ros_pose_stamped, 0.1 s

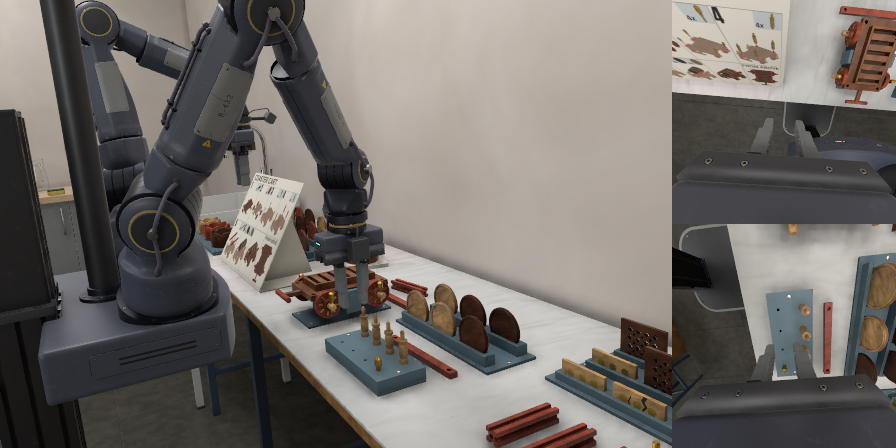R 353 -229 121, 0 0 -100, 100 -1 0, 26. L 319 262 293, 0 0 -100, -1 -100 0, 30. Base. Camera -44 -1048 440, 41 89 -20, 90 -43 -8
right_pose: {position: {x: 0.3532, y: -0.2292, z: 0.1214}, orientation: {x: 0.711, y: 0.703, z: 0.000, w: 0.000}}
right_gripper: {position: 0.0264}
left_pose: {position: {x: 0.3190, y: 0.2619, z: 0.2928}, orientation: {x: 1.000, y: -0.003, z: 0.000, w: 0.000}}
left_gripper: {position: 0.0303}
base: {forward: 0.0000, left: 0.0000, turn_left: 0.000}

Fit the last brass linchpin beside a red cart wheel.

right_pose: {position: {x: 0.3489, y: -0.2821, z: 0.1147}, orientation: {x: 0.711, y: 0.703, z: -0.001, w: 0.001}}
left_pose: {position: {x: 0.3192, y: 0.2618, z: 0.2928}, orientation: {x: 1.000, y: -0.003, z: 0.000, w: 0.000}}
base: {forward: -0.0002, left: 0.0000, turn_left: 0.000}
